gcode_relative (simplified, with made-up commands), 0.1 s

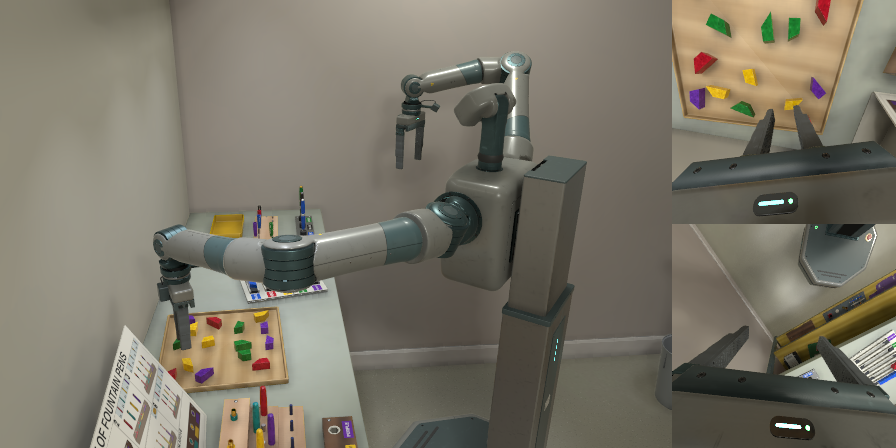R 469 -358 305, 0 0 -100, 0 100 0, 128. L 547 643 78, 0 -1 -100, -86 51 -1, 36. Base. Camera -452 1459 886, 52 -77 -38, -83 -56 0

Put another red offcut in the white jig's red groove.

T2 G91 G1 X-2.8 Y14.8 Z-2.1 A0.1 B0.2 C3.3 S36.0
